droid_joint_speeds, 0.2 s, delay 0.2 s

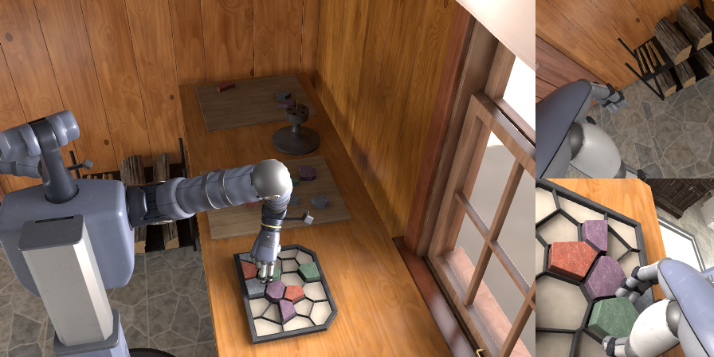R joints 41 128 -94 122 -73 74 9, 34 -512 867, 1 3 -100, -90 43 0, 47, tips 16 14 125, 24 75 126, 6 77 126, -10 43 56, -22 42 51. L joints 94 33 -99 136 53 -97 112, 412 83 946, 0 0 -100, -99 -15 0, 85, tips 15 3 125, 24 -97 125, 6 -97 126, -10 -40 66, -21 -39 59. Torso joints 664. Base. Camera -1027 -313 2143, 75 -14 -64, -18 -98 0

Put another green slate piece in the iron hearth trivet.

[-0.01, 0.06, 0.05, 0.02, 0.04, 0.05, -0.03, 0.34, 0.000, -0.031, 0.000, 0.000, 0.045, 0.000, 0.000, 0.039, 0.000, 0.002, -0.006, 0.015, 0.000, 0.000, 0.000, 0.00, 0.00, 0.00, 0.00, 0.00, 0.00, 0.00, 0.11, 0.000, 0.000, 0.000, 0.000, 0.000, 0.000, 0.000, 0.000, 0.000, 0.000, 0.000, 0.000, 0.000, 0.000, 0.000, 0.000, 0.000, 0.000, 0.00]
